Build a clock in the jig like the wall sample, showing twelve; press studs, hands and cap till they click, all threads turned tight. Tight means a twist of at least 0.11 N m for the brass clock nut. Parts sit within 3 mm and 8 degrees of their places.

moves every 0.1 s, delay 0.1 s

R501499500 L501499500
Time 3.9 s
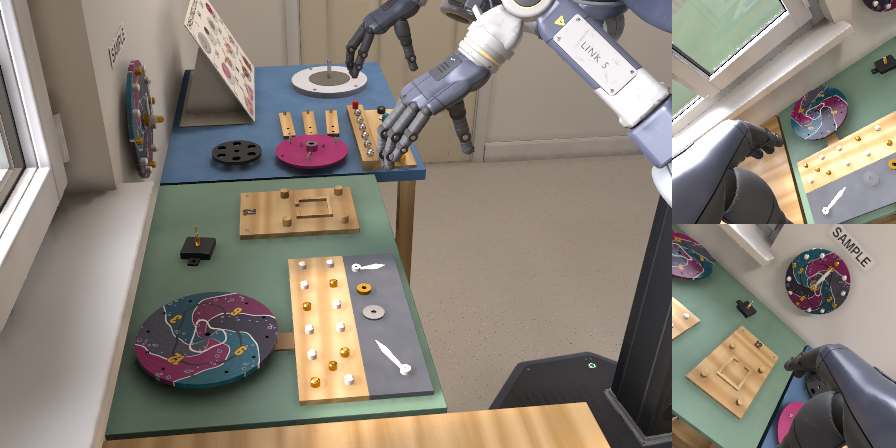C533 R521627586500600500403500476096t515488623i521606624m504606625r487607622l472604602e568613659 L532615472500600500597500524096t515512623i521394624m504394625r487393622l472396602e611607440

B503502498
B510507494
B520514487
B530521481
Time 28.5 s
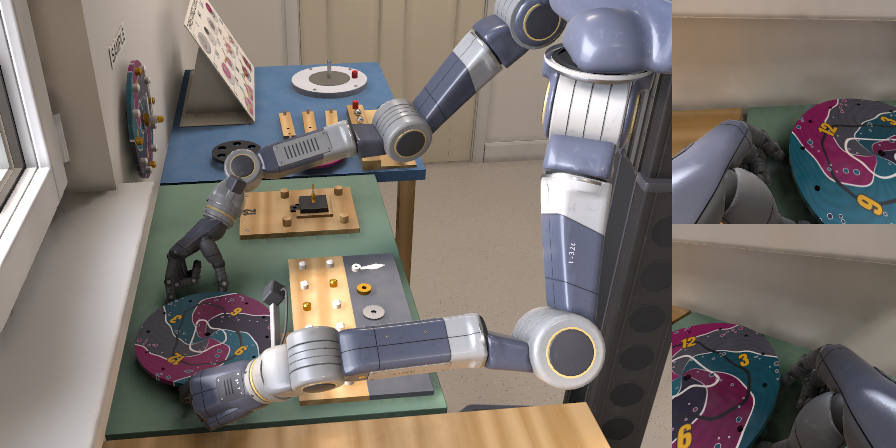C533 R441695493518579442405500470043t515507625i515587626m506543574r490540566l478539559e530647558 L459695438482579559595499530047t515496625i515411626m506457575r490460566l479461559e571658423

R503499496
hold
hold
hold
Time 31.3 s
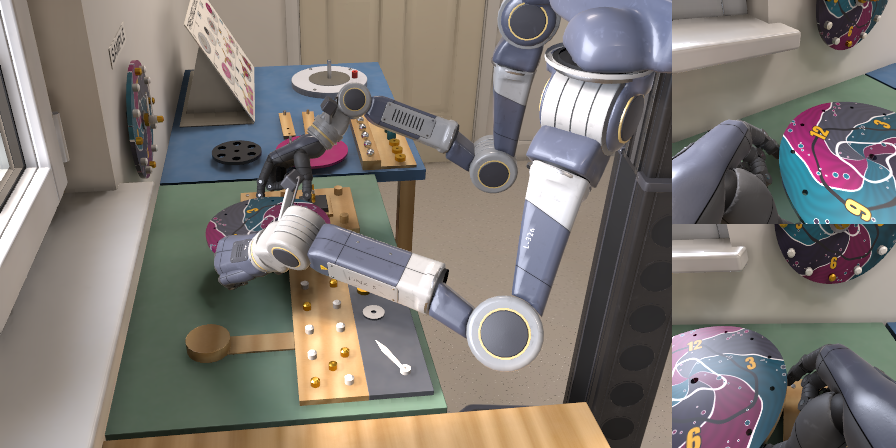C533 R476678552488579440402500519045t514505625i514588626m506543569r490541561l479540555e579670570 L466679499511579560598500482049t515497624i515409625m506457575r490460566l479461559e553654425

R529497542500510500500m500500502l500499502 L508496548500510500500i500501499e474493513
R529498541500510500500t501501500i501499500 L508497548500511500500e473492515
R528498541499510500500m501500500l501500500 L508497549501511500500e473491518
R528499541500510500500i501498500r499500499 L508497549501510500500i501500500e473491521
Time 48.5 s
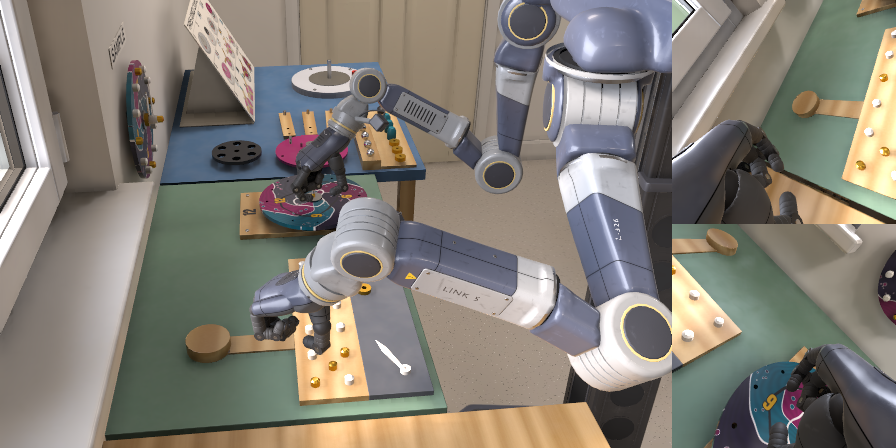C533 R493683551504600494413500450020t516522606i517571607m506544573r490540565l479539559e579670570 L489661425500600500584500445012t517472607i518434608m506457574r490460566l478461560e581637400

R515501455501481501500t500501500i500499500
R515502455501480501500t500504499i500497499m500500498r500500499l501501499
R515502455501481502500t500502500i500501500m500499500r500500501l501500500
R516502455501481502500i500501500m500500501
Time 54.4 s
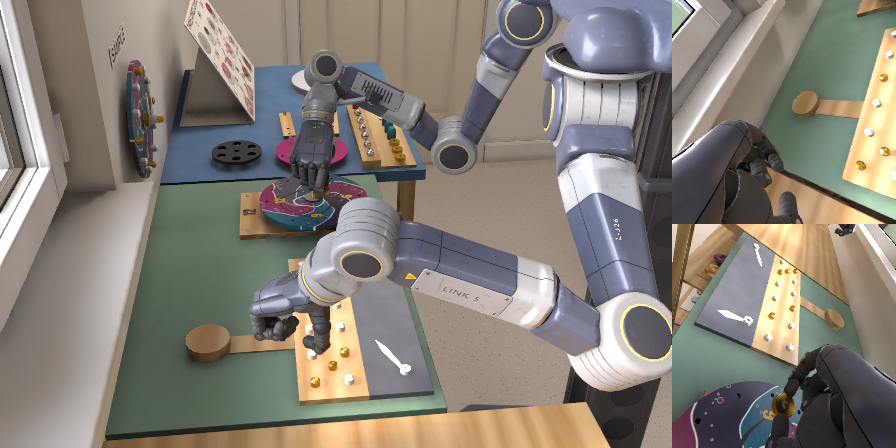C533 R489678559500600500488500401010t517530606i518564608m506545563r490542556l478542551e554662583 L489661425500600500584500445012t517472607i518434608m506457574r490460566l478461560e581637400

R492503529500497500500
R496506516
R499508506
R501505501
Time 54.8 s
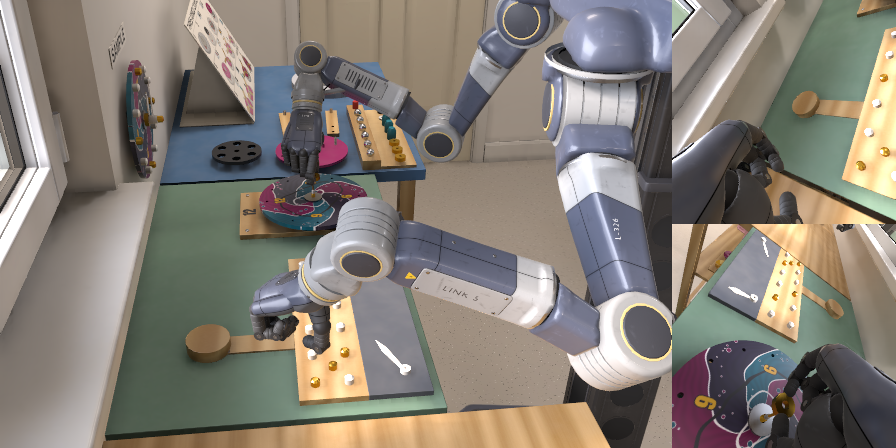C533 R486680569500600500491500400010t517530606i518564608m506545563r490542556l478542551e552661586 L489661425500600500584500445012t517472607i518434608m506457574r490460566l478461560e581637400

hold
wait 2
R501500500
hold
R501500499
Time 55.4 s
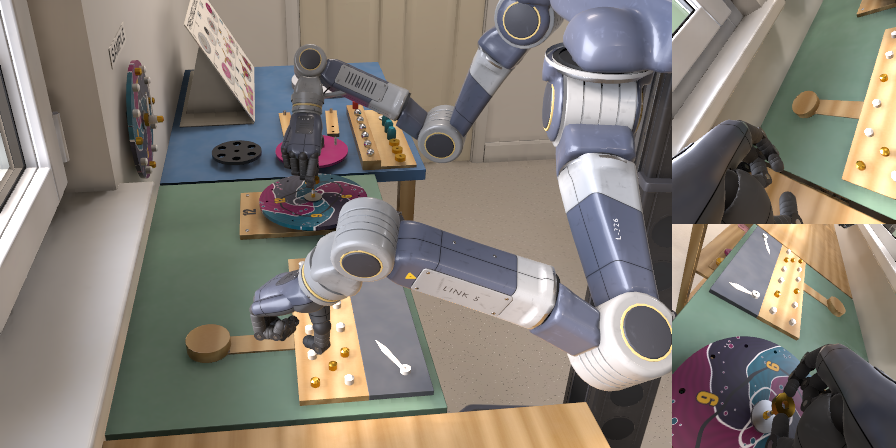C533 R486681569500600500491500400010t517530606i518564608m506545563r490542556l478542551e552661586 L489661425500600500584500445012t517472607i518434608m506457574r490460566l478461560e581637400

hold
R501500500
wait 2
R500501502t501506498i501493497r500501500
R499503504499500501500i501492496
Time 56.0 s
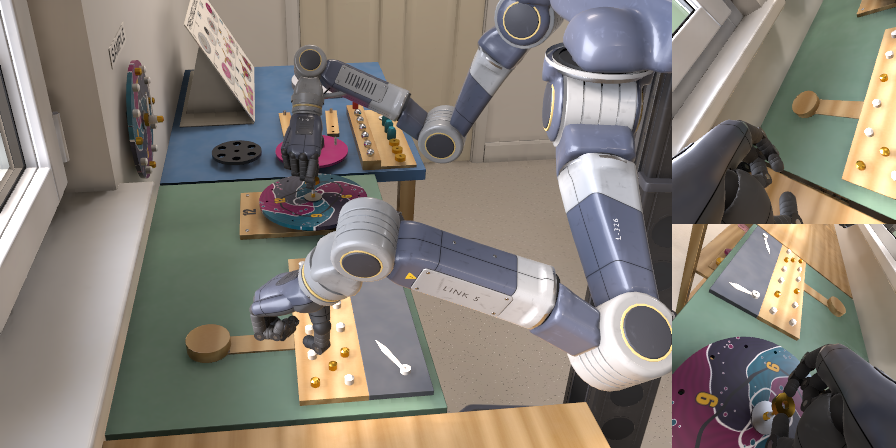C533 R486681569500600500491500400010t517530606i518564608m506545563r490542556l478542551e552661585 L489661425500600500584500445012t517472607i518434608m506457574r490460566l478461560e581637400

R500507504t501507497i501491496
R501510502t501508497
R501511500
R501510500
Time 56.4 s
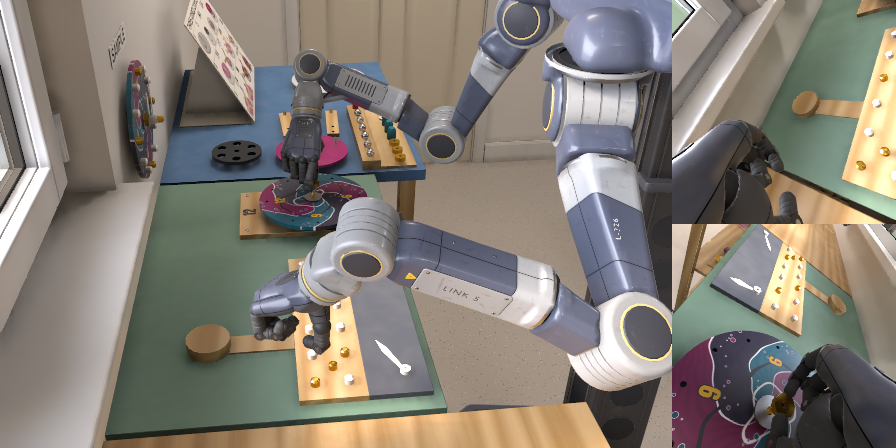C533 R485685570499600499491499400010t518530606i518564608m506545563r490543556l478542551e553662585 L489661425500600500584500445012t517472607i518434608m506457574r490460566l478461560e581637400

R501509500
R501507501
R501505501
R501503500500504500500
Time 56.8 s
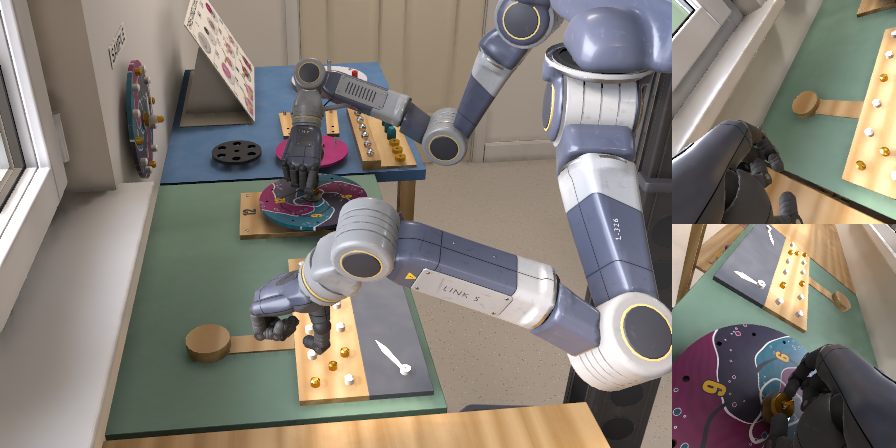C533 R485689570499600499491499400010t519530607i518563608m506545563r490543556l478542551e554662585 L489661425500600500584500445012t517472607i518434608m506457574r490460566l478461560e581637400

R501502501500525500500
R501500502500547500500
R501500502500558500500
R501501502500560500500
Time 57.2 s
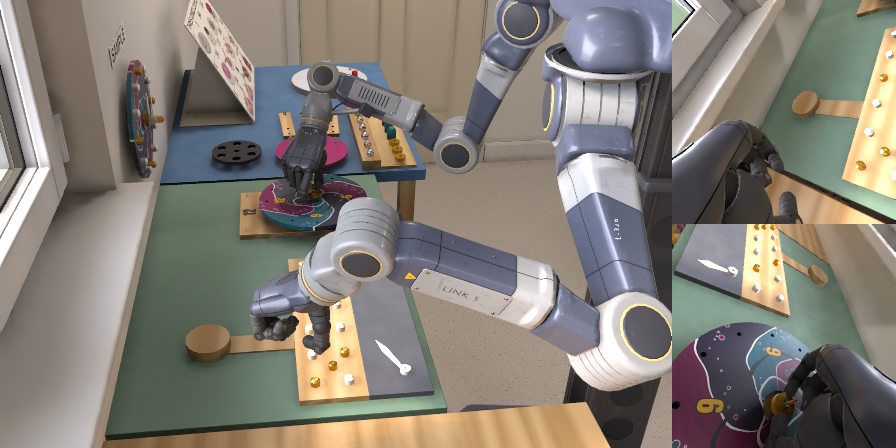C533 R485689570499600500447499415010t518530606i518563608m506545563r490543556l478542551e567668577 L489661425500600500584500445012t517472607i518434608m506457574r490460566l478461560e581637400

R501501502499558500500
R501500502499556500500
R501500502500553500500
R501500501500551500500
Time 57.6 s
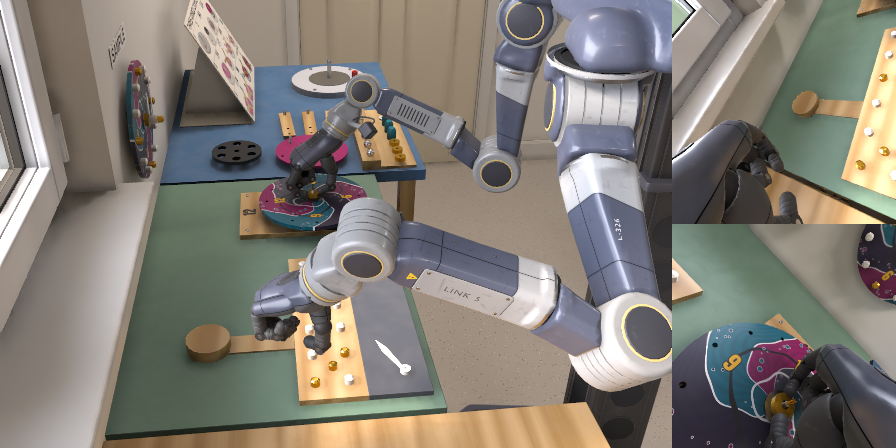C533 R486689571500600499401500484010t519530607i518563607m506545563r490543556l478542551e581670569 L489661425500600500584500445012t517472607i518434608m506457574r490460566l478461560e581637400

R501500501500551500500
R501500501500551500500
R501500501500553500500t500506498i501494498
R501501501500556499500t500502499i500498499
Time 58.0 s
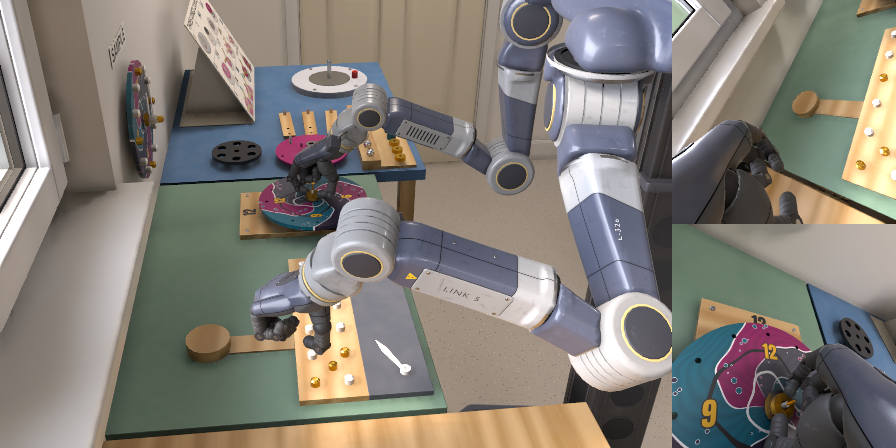C533 R486689571499600499417500556010t518529607i518563607m506545563r490543556l478542551e578670570 L489661425500600500584500445012t517472607i518434608m506457574r490460566l478461560e581637400

R501500501500548499500t500499500i500501500e459493504
R500499501501506499500t500498500i499503500
R500498501501464499500t500497500
R502499500500447499500i500502500
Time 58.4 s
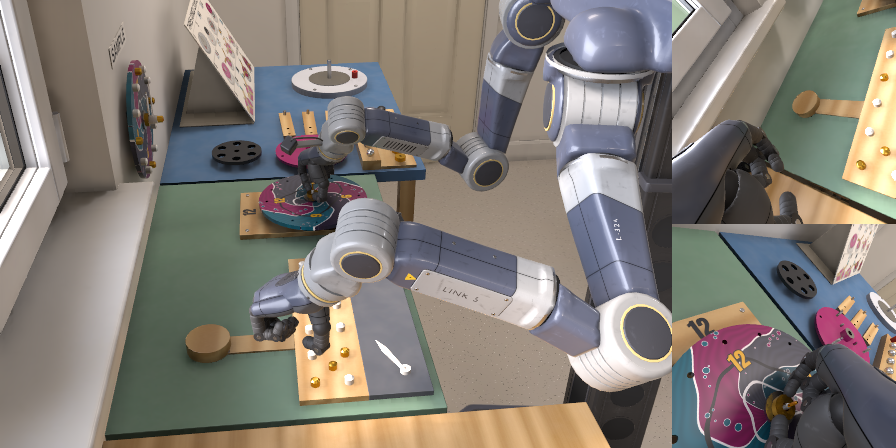C533 R486689570500600500440500580013t518527607i517565608m506545563r490543556l478542551e574669571 L489662425501600500584500445012t517472607i518434608m506457574r490460566l478461560e581637400

R502499500500446500500
R500499500500447500500
R499499500500448500500
R499500500500448501500
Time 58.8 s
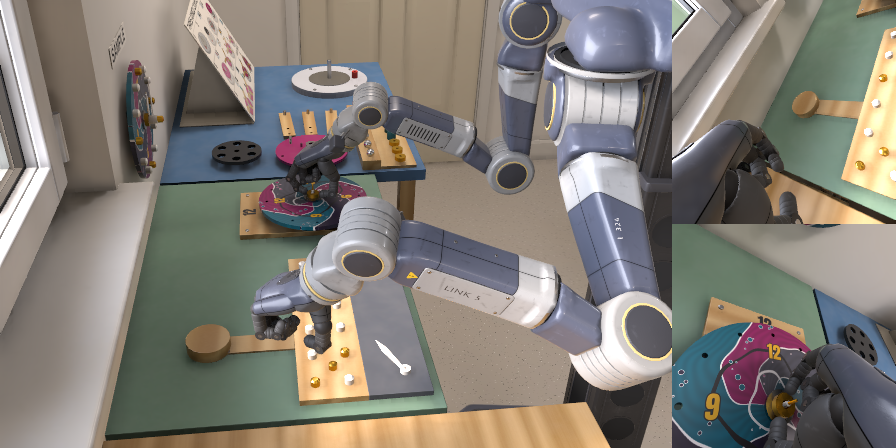C533 R486689570501600500401501514015t518526607i518566608m506545563r490543556l478542551e582670569 L489661425500600500584500445012t517472607i518434608m506457574r490460566l478461560e581637400

R499500500499447501500m500499502r500499501l500499501
R500499500499445500500t500501500m500499505r500498504
R500499501500443500500m500500506r500499503l501498505
R500499500500441500500t499506499i500495500m500499509r500499509l501498508
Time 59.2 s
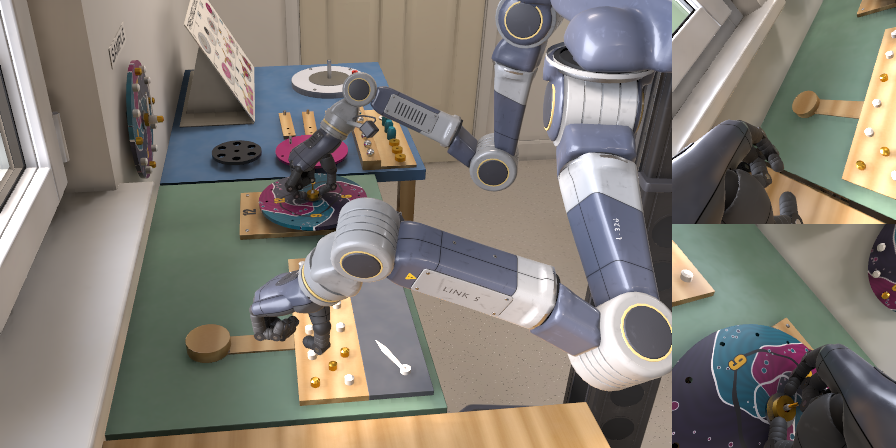C533 R485689570500600501421501439014t518526607i518566608m506544566r490541559l478541552e570668576 L489661425500600500584500445012t517472607i518434608m506457574r490460566l478461560e581637400

R501499499499440500500t499504499m500499507r500499507
R501499500499454500500t499500499i500495500
R501499501500499500500t500500499i500499499
R502500501500540500500t500503499i501496498m500500499r500500499l500501499
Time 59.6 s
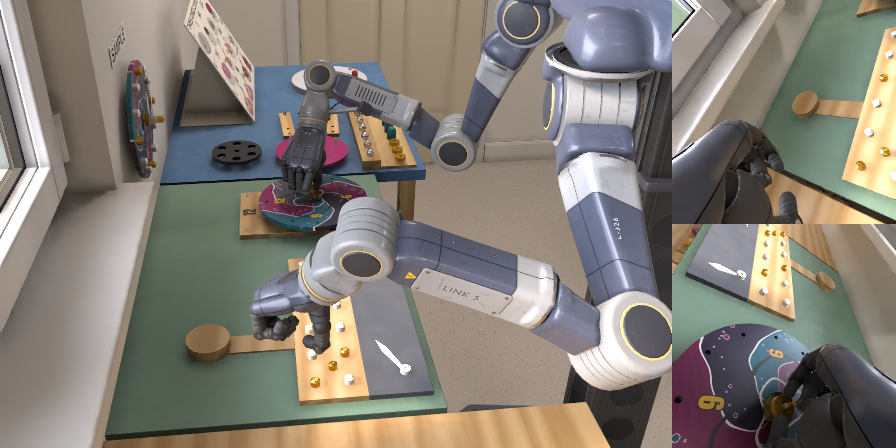C533 R485689570499600500479500402010t517528606i518563608m506543574r490540566l479539559e559664582 L489661425500600500584500445012t517472607i518434608m506457574r490460566l478461560e581637400

R503500501500558500500t501507498i501494497m500500497r500500497l501500497
R502500502500560500500t501508498i501493497
R501500502500557500500t501508497i501492496m500500497r500500497l501501497
R501500501500555500500i502491496m500500497r500500497l501500497
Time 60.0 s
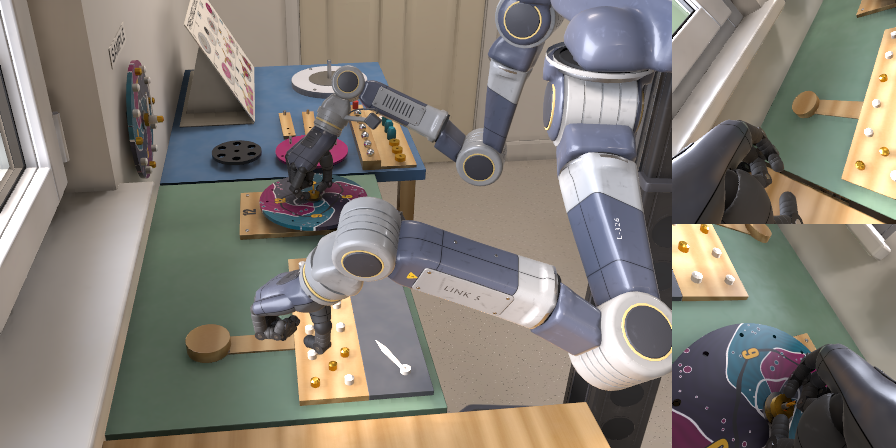C533 R486689570500600500414500449009t517529606i518563608m506543571r490540563l479539557e576670572 L490661425500600500584500445012t517472607i518434608m506457574r490460566l478461560e581637400

R501500501500553501500m500500497l500500498
R502500501500551501500m500500497r500500497l500500498
R502500500501551500500
R501500500501552500500m500500497r500501497l500501498
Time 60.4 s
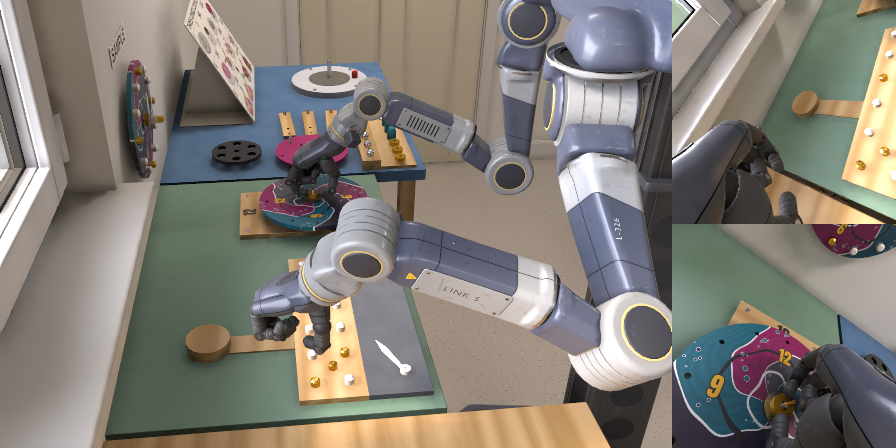C533 R486689570500600499403500525009t518530606i518563608m506543567r490540560l479539554e582670569 L489661425500600500584500445012t517472607i518434608m506457574r490460566l478461560e581637400

R501500500500553500500t500504498i500494497m500500499r500500499l500500499
R501500500500556500500t500501500i500499500m500500501r500500501l500500501
R501500500501541500500t500499500i500501500e464495504
R500500501501496500500t500497501i500503500
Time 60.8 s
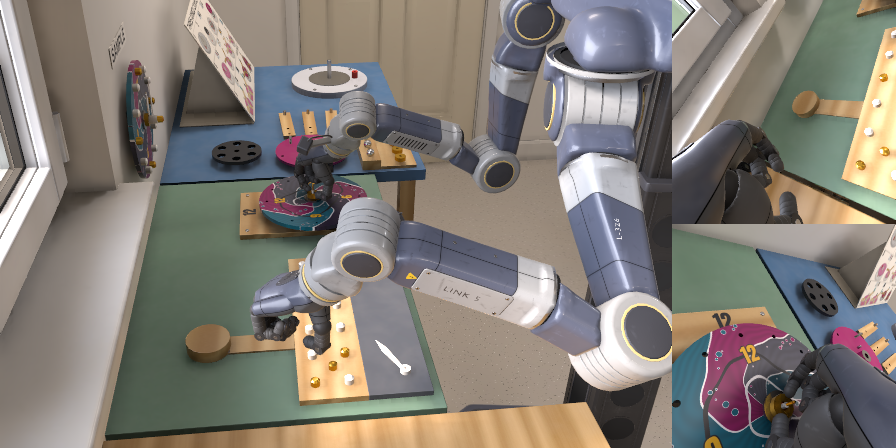C533 R486689570499600499448500586009t517530607i518564608m506543567r490540559l479540553e569669570 L489661425500600500584500445012t517472607i518434608m506457574r490460566l478461560e581637400

R500500502500459499500t500496501
R501500502500447499500t500497500i500502500
R500499501500447500500t500500499i500502500m500500502r500500502l500500501
R499499500500448501500m500500503l500500502
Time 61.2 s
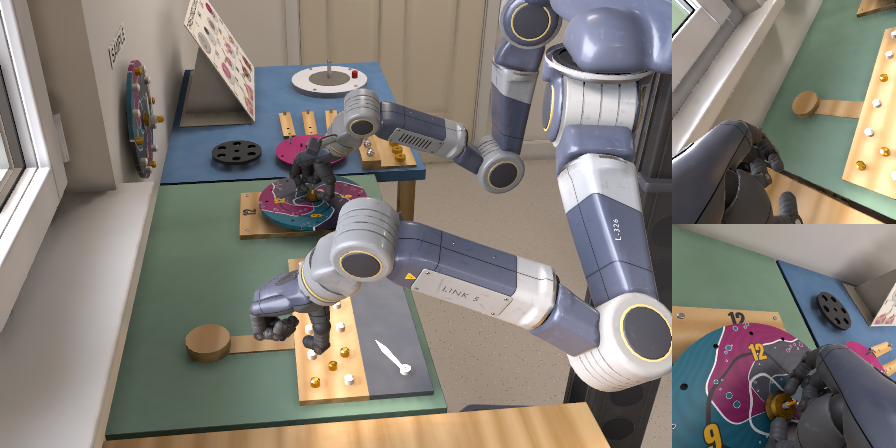C533 R486689570501600500412501547014t517526607i518567608m506543567r490540560l478540554e581670570 L490661425500600500584500445012t517472607i518434608m506457574r490460566l478461560e581637400

R499500500500449501500r500500502
R500500500500448501500m500500503r500500502l501499502
R500500500500447500500i500499499m500500503r500500502l501499503
R500499500500445500500m500500503r500500502
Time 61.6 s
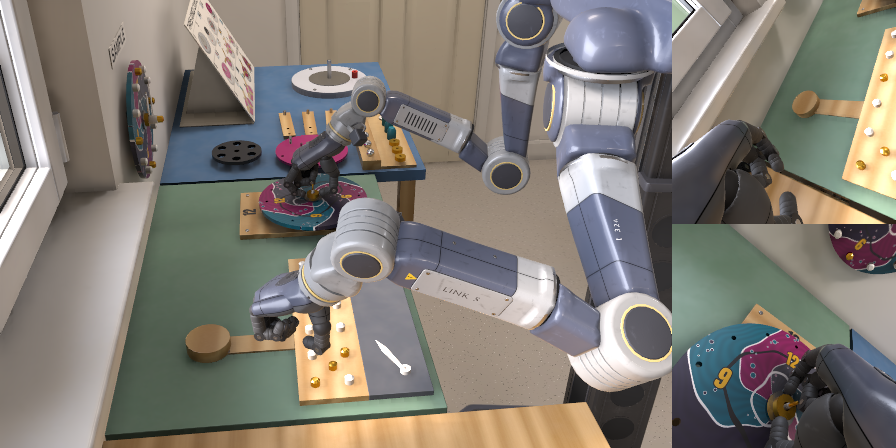C533 R486689570500600500404500472014t517527606i518568608m506543571r490540563l479539557e577670572 L489661425500600500584500445012t517472607i518434608m506457574r490460566l478461560e581637400

R500499500499442500500r500500502
R500499500499440500500t500505500i500495500m500500502r500500502l500500502
R501500499500439500500
R501499500500451500500t499500500i500495500
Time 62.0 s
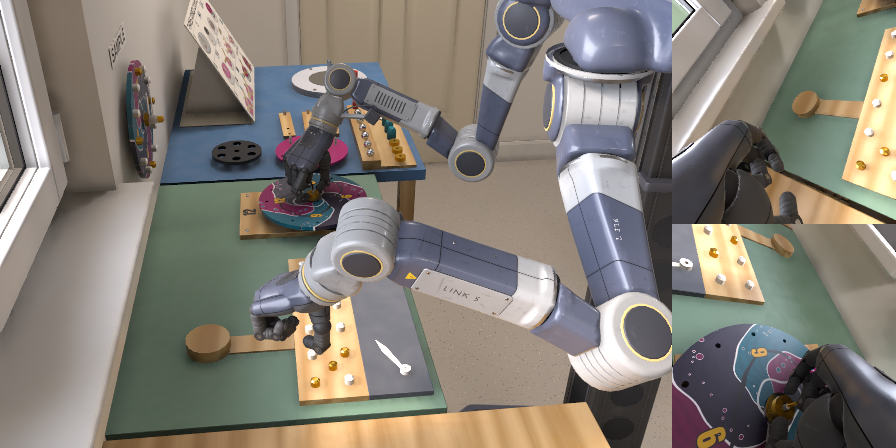C533 R485689570499600500459500409011t518528607i518565608m506543574r490540565l479539559e560665582 L489661425500600500584500445012t517472607i518434608m506457574r490460566l478461560e581637400

R501499500499474499500t500500499i500499499
Rt500503498i501497498m500501498r500500499l500501499
Rt501506498i501496498m500500497r500500497l501500497
R502500500t500503499i500498499m500500497
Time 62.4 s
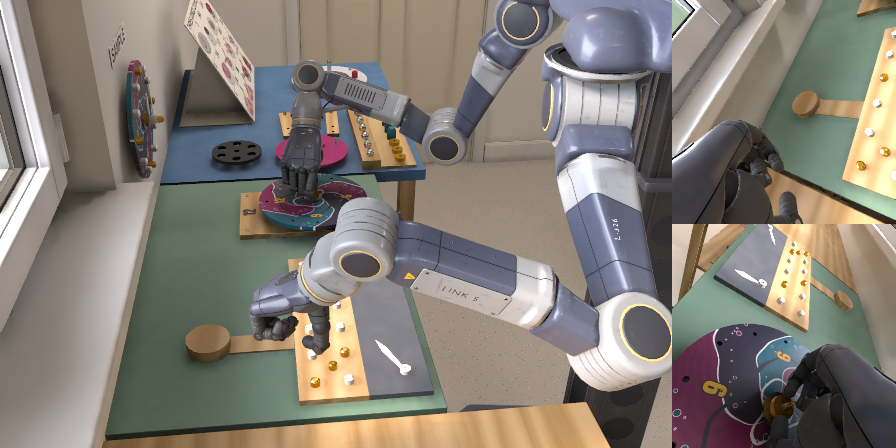C533 R485689570500600500492500400010t517528606i518563607m506543574r490540566l479539560e554662585 L489661425500600500584500445012t517472607i518434608m506457574r490460566l478461560e581637400

Rt500503499i500497499m500500497r500500497l501500497
R501500500500503500500m500500497r500500497l500500497
R501500500501523500500i501496499m500500497r500500497
R501501501501546500500t501504498i501495498m500500497r500500497l500500498
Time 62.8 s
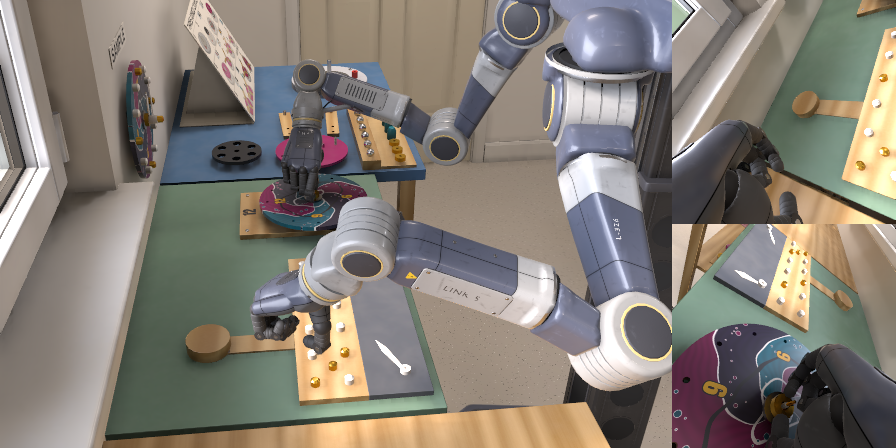C533 R485689570500600500486500401009t517529606i518563607m507543569r491540561l479539555e557664583 L489661425500600500584500445012t517472607i518434608m506457574r490460566l478461560e581637400

R502501501500557500500t501505498m500500497r500501497l501501498
R502501501500560501500i501494498m500500497l501501498
R502501501500558500500t501506497i501493497m500500497l500501498
R502501501500556500500t501507497i501492497r499501498
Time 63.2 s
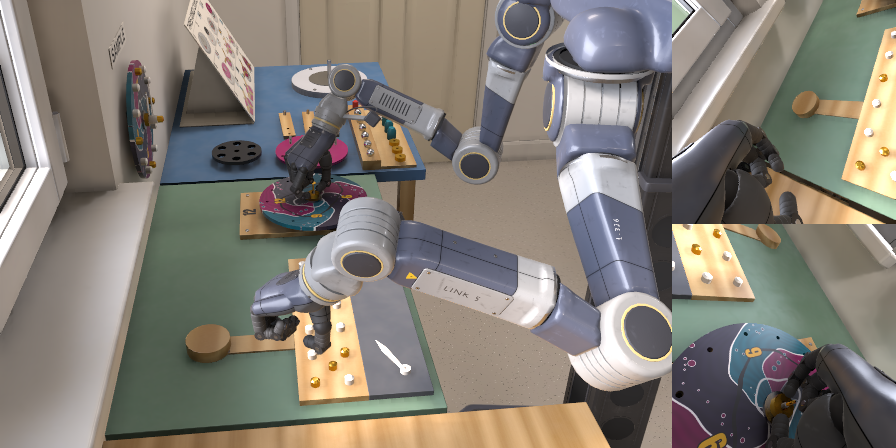C533 R486689570500600500417500444009t517530606i518563608m507544566r491541558l479540553e575670573 L489661425500600500584500445012t517472607i518434608m506457574r490460566l478461560e581637400

R502500501500554500500m500501498l500501499
R502500500500552501500r499501499l500501499
R501500500500551501500m500501499r500501499
R501501500501551500500
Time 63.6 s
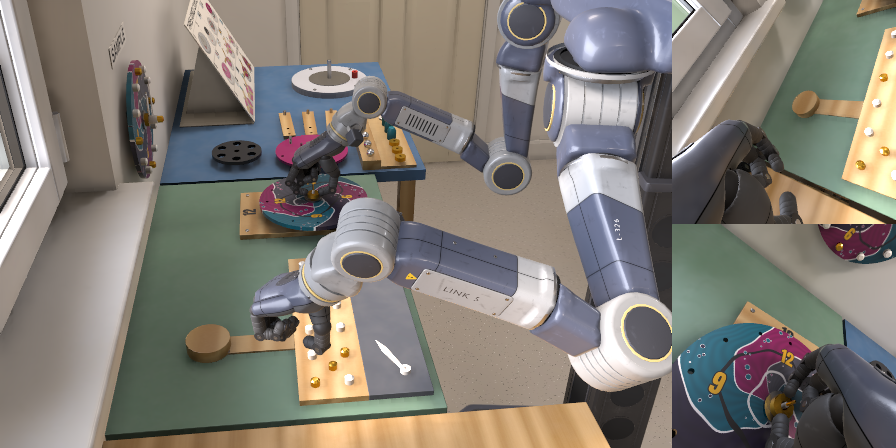C533 R486689570500600500402500519009t517530607i518563608m507544563r490541557l479541551e582670569 L489661425500600500584500445012t517472607i518434608m506457574r490460566l478461560e581637400

R501501500501553500500t501505498i501494498
R501501501500556500500t500502499i500498499
R501500501500551501500t500499500i500501500
R501500501501511500500t500497500i500502500
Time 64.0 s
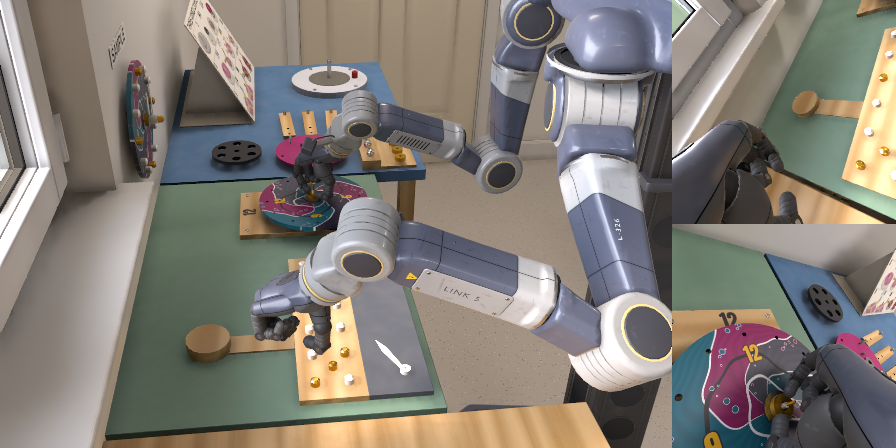C533 R486689570500600499444500583010t517529607i518563608m507545563r490542556l478541551e569669570 L489661425500600500584500445012t517472607i518434608m506457574r490460566l478461560e581637400

R500500501500467499500t500497501i500503500
R501500502500448500500t500498500
R501499501500446501500
R500499501500448501500
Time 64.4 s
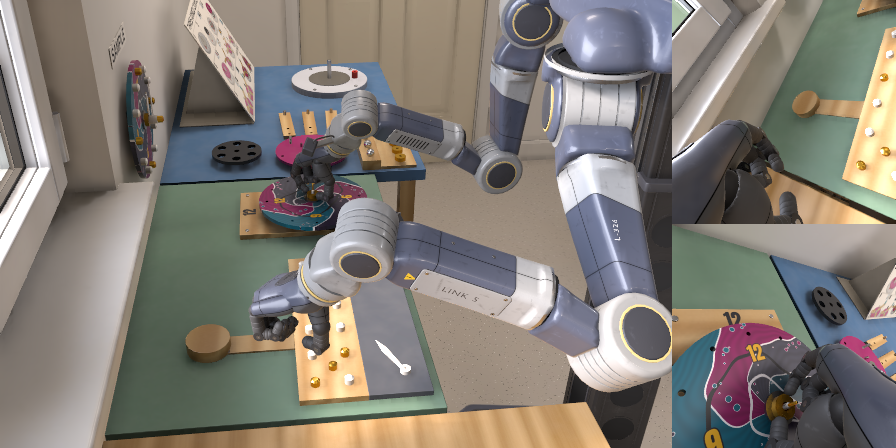C533 R486689570500600500414501552014t517526607i518566608m507545563r490542556l478541551e581670569 L489661425500600500584500445012t517472607i518434608m506457574r490460566l478461560e581637400

R498499500500449501500m500499501r500499501l500500501
R498500500500449500500m500499502r500499502
R499500500500448500500m500499506r500498503l500500503
R500499500500446501500m500500506r500499505l500499503e472496520
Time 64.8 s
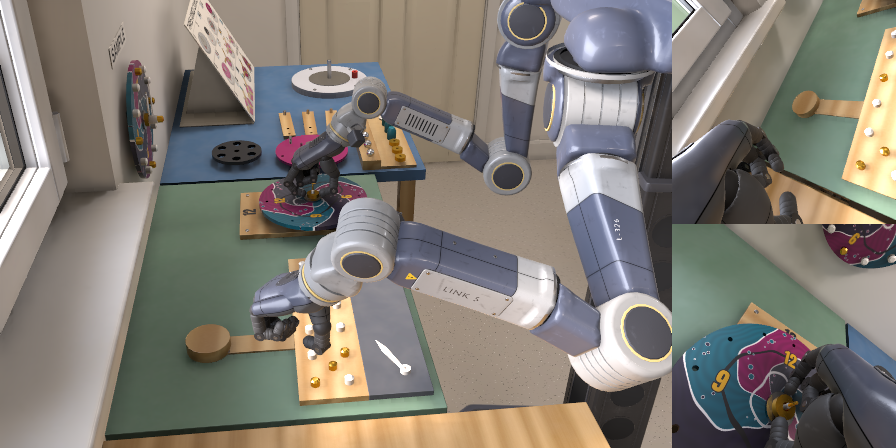C533 R486689570501600500402501478014t517526607i518567608m507544565r490541558l478541552e578670571 L489661425500600500584500445012t517472607i518434608m506457574r490460566l478461560e581637400

R501499500499443501500m500500505
R501499500499440500500t500501500i500495500m500500506r500500506l501498506
R501499499500439500500r500500505
R501499500500451500500i500495500
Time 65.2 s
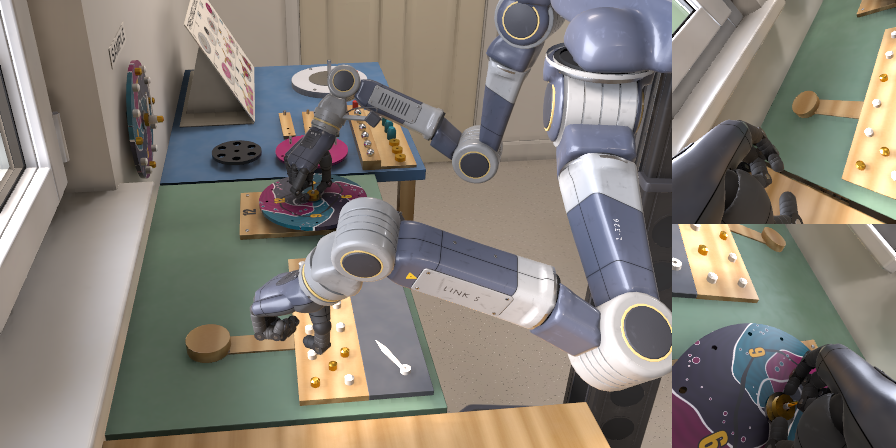C533 R485689570500600500453500412012t517526607i518564608m507543572r490540564l479539558e561665582 L489661425500600500584500445012t517472607i518434608m506457574r490460566l478461560e581637400

R501499500500495500500i500499500
R502500501500537500500t500504498i500497498m500500499r500500499l500500499
R503500501500557500500t501507497i501495497m500500497r500500497l500500497
R502499501500560500500t501508497i501493496l501500497
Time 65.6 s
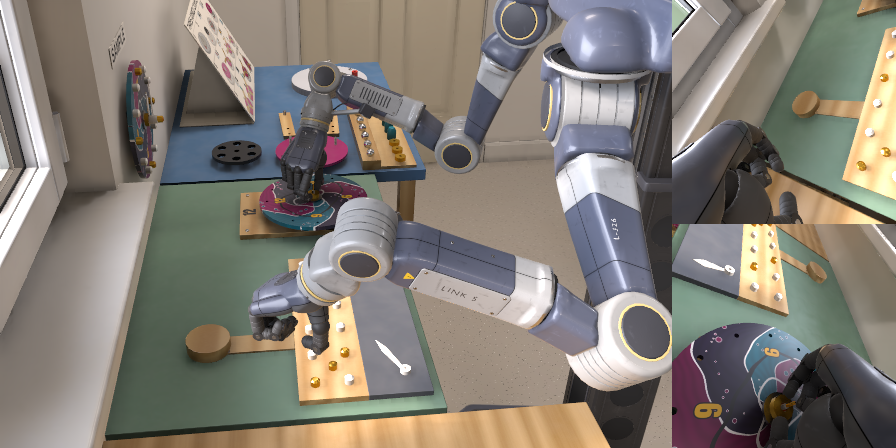C533 R485689570500600500446500416010t517528606i518563608m507543573r490540566l479539559e568668578 L489661425500600500584500445012t517472607i518434608m506457574r490460566l478461560e581637400

R501499501500558500500t501506498m500500497r500500497
R501500501500556501500t501507497i502491496m500500497r500500497l501501497
R502500501500553501500m500500497r500500497
R502499500500551501500m500500497r500500497l500500498
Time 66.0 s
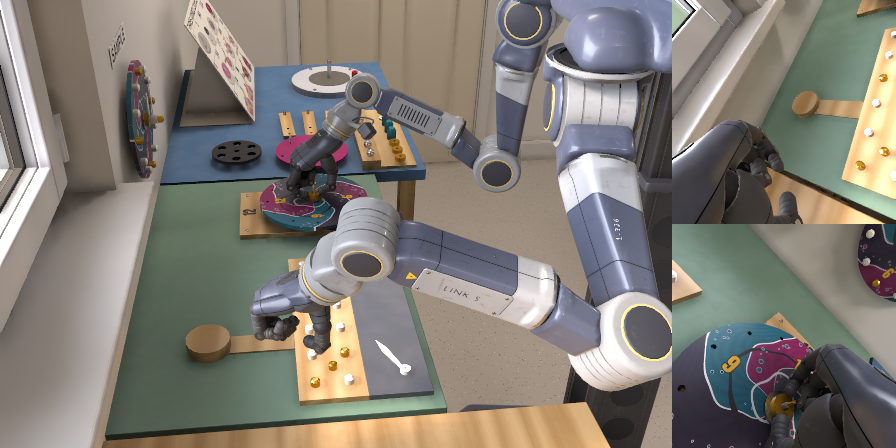C533 R486689570500600500401500486009t518529606i518563608m507543569r490540562l479539555e582670570 L489661425500600500584500445012t517472607i518434608m506457574r490460566l478461560e581637400

R501499500500551500500m500500497r500500497l500500498
R501500500501552500500
R501500500501553500500t500504498i500494497
R501500500501556500500t500501500i500499500m500500501r500500501l500500501
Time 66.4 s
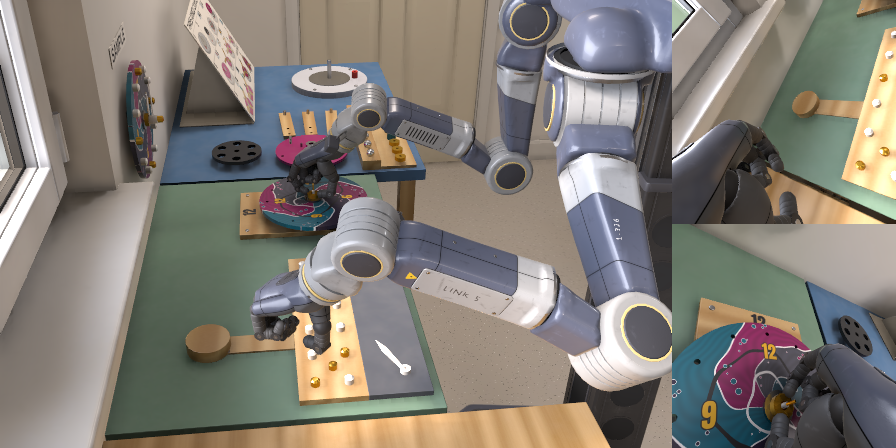C533 R486689570500600500418501558009t518530606i518563608m507543566r491540559l479540553e577670570 L489661425500600500584500445012t517472607i518434608m506457574r490460566l478461560e581637400

R501499500501545501500t500499500i500501500
R500499501501501501500t499497500i500503500
R499500501500461500500t500497500m500500501
R501499501500447500500
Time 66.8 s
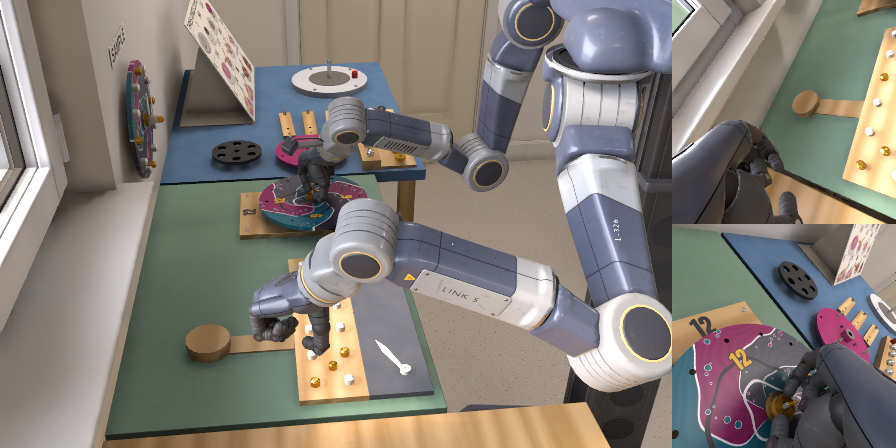C533 R486689570500600500438500579012t517528606i518565608m507543567r491540560l479540554e575670570 L489662425501600500584500445012t517472607i518434608m506457574r490460566l478461560e581637400

R501498501500447500500i500501500m500500502r500500502l500500502
R499499501500448500500i500501500m500500503
R498500500500449501500m500500502
R499500500500449501500m500500502r500500502l500500502
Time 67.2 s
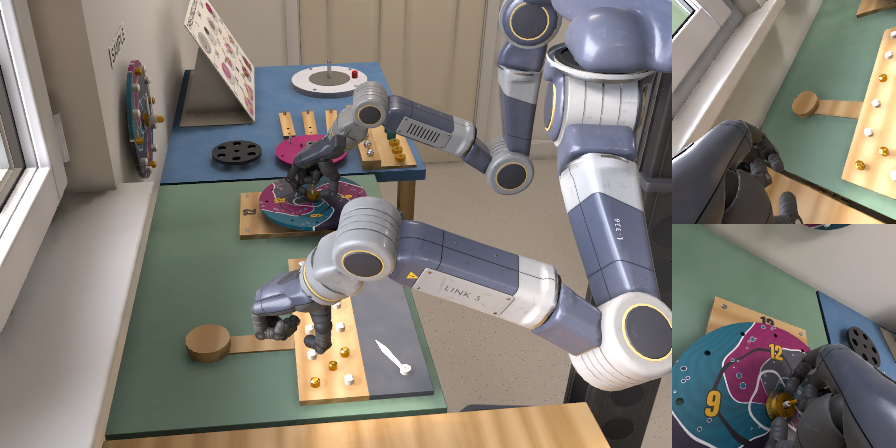C533 R486689570501600500401501512014t517526607i518567608m507543570r491540562l479540556e582670569 L489661425500600500584500445012t517472607i518434608m506457574r490460566l478461560e581637400

R500499500500447501500m500500503
R500499500500445500500r500500502l500500502
R500500500500442500500r500500502e462491528
R500499499499440500500t500505500i500495500m500500502r499501503l501499502
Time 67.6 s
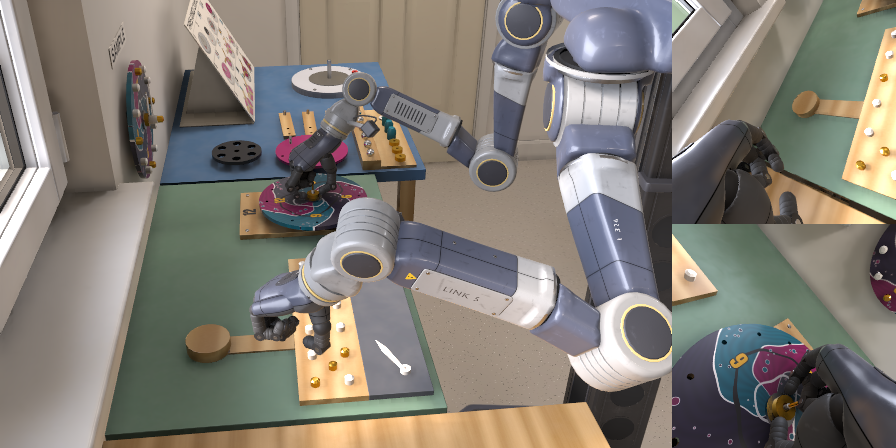C533 R485689570500600501422501437014t517526607i518567608m507543573r491540564l478540558e570668576 L489661425500600500584500445012t517472607i518434608m506457574r490460566l478461560e581637400

R501499500499440500500t500504500
R501499500499458500500t499500500i500495500
R501500500500504500500i500499499
R502500500500543499500t500502499i501497498m500500499r500500499
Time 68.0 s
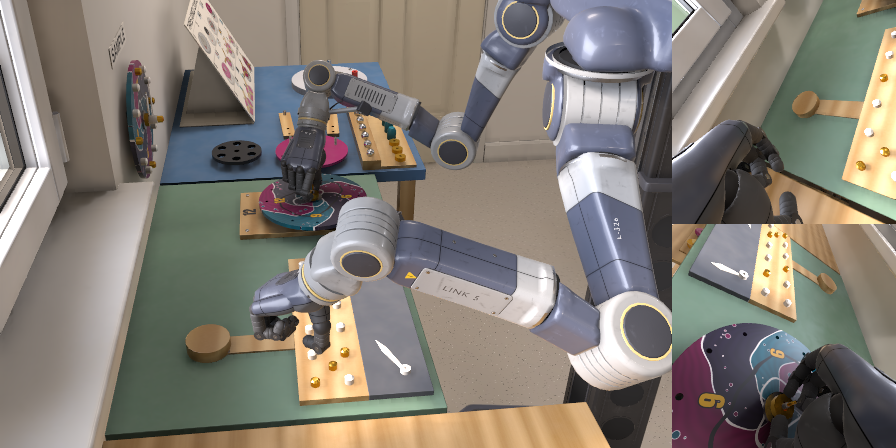C533 R485689570499600500478500403011t517528607i518563609m507543574r490540566l479539559e560664583 L489661425500600500584500445012t517472607i518434608m506457574r490460566l478461560e581637400

R503499501500558500500t501506497i501495497m500500497r500500497l500500498
R502499501500559500500t501509497i501493497l501500497
R501500501500557500500t501507497m500500497r500500497
R501500501500555500500t501508497i501491496m500500497r500500497l501501497
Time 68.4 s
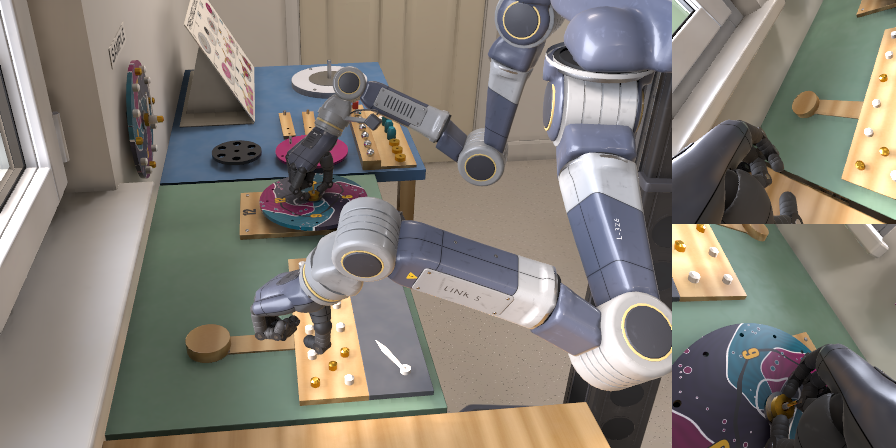C533 R486689570500600500413500451010t517529606i518563608m507543572r490540564l479539557e577670572 L490661425500600500584500445012t517472607i518434608m506457574r490460566l478461560e581637400

R501500501501553500500m500500497
R502500501501551500500m500500497r500500497l500500498
R502500501501551501500m500500497r500501497l500500498
R501500500501552501500
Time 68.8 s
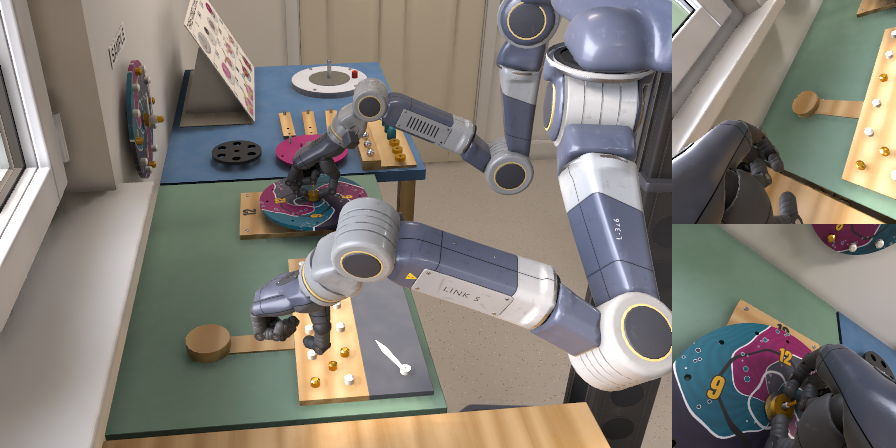C533 R486689570500600500404500527009t518529607i518563608m507543568r490540560l479539554e582670569 L489661425500600500584500445012t517472607i518434608m506457574r490460566l478461560e581637400

R501500500500553500500t500504498i501495498m500500499r500500499
R501500500500556500500t500501500i500499500m500500501r500499501l500500501
R501499500500548500500t500498500i500501500m500500502
R501499500501526500500t500497501i500503500r500500502
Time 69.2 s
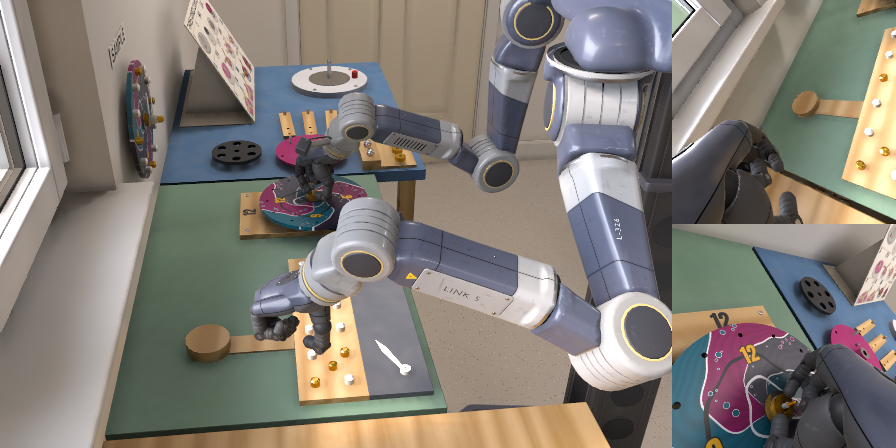C533 R486689570499600500452500588010t518529607i518564608m507543567r490540560l479539554e567668570 L489661425500600500584500445012t517472607i518434608m506457574r490460566l478461560e581637400

R501499501r500500501
Rt500498500
hold
Rt500500499i500501500m500500501r500500501l501500501
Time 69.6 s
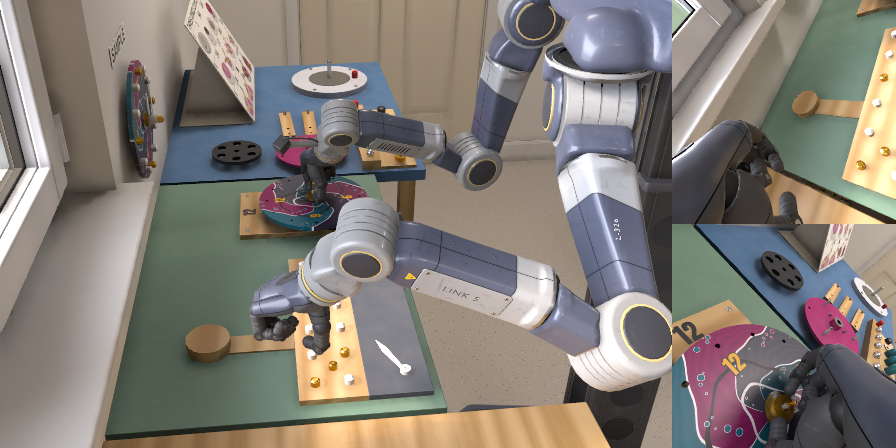C533 R487689570499600501464499593014t518526607i518566608m507543568r490540561l478540554e565668570 L489661425500600500584500445012t517472607i518434608m506457574r490460566l478461560e581637400

R500500501500497500500m500500504r500500502l501499502
R500500501499478500500t500501500m500500505r500501504l501499503
R501501501499455499500l500500502
R501500501500445500500r500500502l500500502
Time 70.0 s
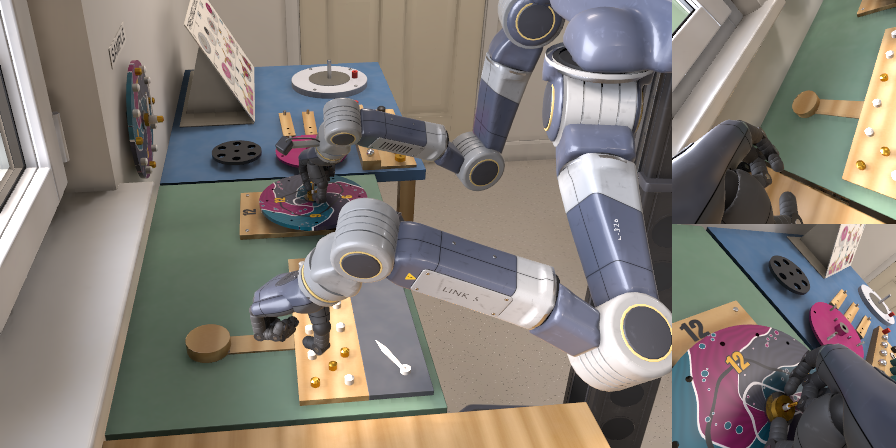C533 R486689570500600500444500583014t518526607i518567608m507543572r490540564l479539557e573669570 L489662425500600500584500445012t517472607i518434608m506457574r490460566l478461560e581637400

R500499501500446501500m500500501r500500502
R500499501500448501500l500500502
R499499500500449501500
R499499500500449501500
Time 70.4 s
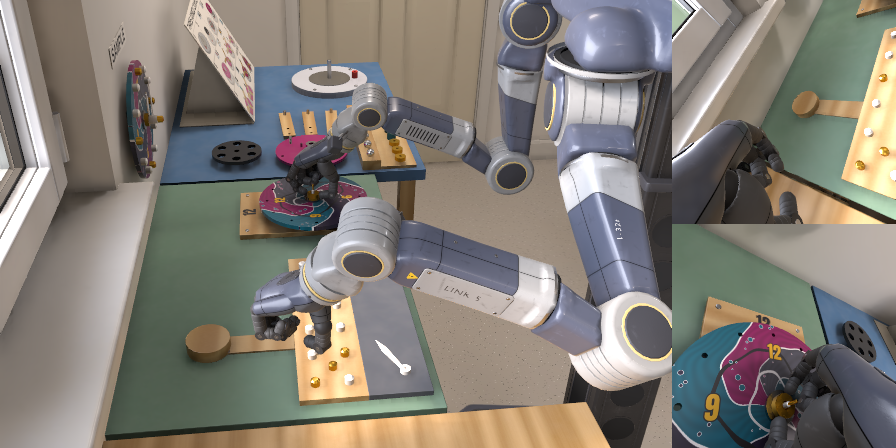C533 R486689570501600500402501518014t518526607i518567608m507543574r490540566l479539559e582670569 L489661425500600500584500445012t517472607i518434608m506457574r490460566l478461560e581637400

R499500500500448501500
R500500500500446500500
R500499500499443500500e464493527
R500499500499441500500i500495500
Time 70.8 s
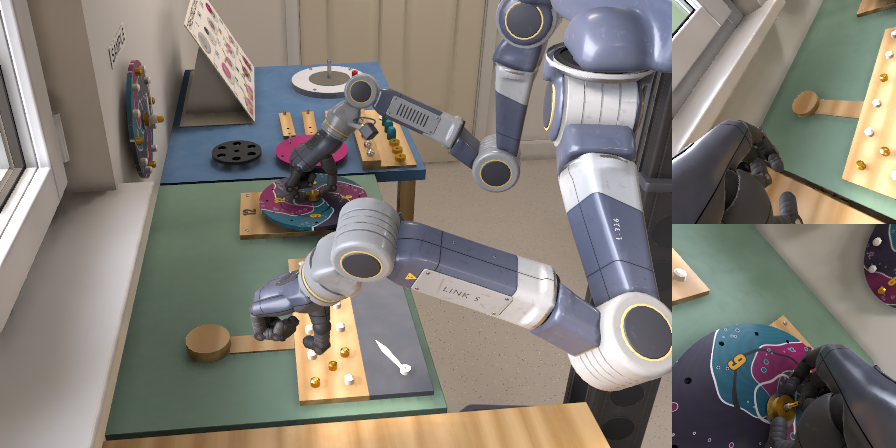C533 R485689570500600501418500443014t518526607i518567608m507543574r490541566l479539560e571669575 L489661425500600500584500445012t517472607i518434608m506457574r490460566l478461560e581637400

R501500501500440500500
R501499500500447500500i500495500
R501499500500489500500
R502500501500534499500t500503498i501497498r500500499
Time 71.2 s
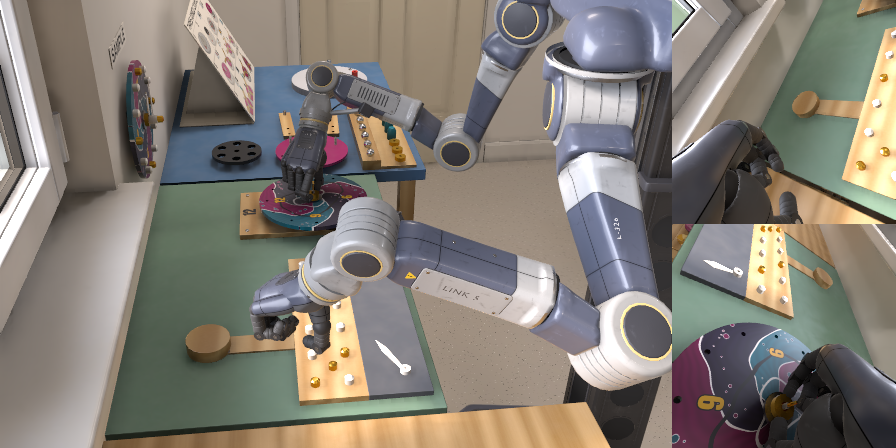C533 R485689570499600500480500402012t518526607i518563609m507543574r490541566l479539560e559664584 L489661425500600500584500445012t517472607i518434608m506457574r490460566l478461560e581637400

R503500501500556500500t500507498i501495497m500500497r500500497l501500498
R503499502500560500500t500509497i501493496
R502499502500558500500t501507497m500500497r500500497l501500497
R501500502500556500500t502508497i502491496m500500497r500500497l501500497
